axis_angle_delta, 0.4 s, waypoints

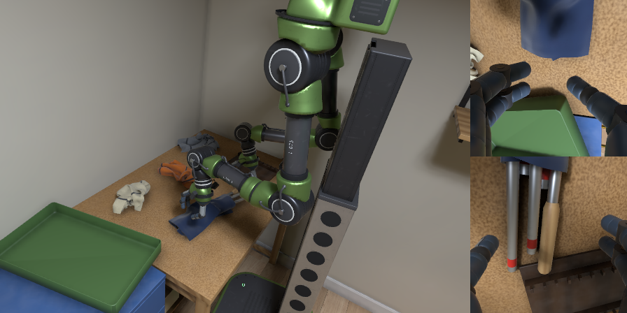R 276 -172 102, 19 -2 -98, 95 -23 19, 103, tips 0 -61 146, 12 59 147, -12 59 147. L 357 161 138, 36 -6 -93, -84 40 -36, 36, tips 0 27 145, 12 -26 146, -12 -26 147. Base. Camera -34 956 939, 25 -81 -52, -92 -37 13

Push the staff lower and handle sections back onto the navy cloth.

right position: -2.7 -4.1 -3.6; rotation: 0.11 0.54 -0.84 10.5; gripper: 10.3; thumb: 0.0 0.0 0.0; index: 0.0 0.0 0.0; middle: 0.0 0.0 0.0
left rotation: 0.05 -0.54 0.84 0.7; gripper: 3.6; thumb: 0.0 0.0 0.0; index: 0.0 0.0 0.0; middle: 0.0 0.0 0.0
base: 0.0 0.0 0.0
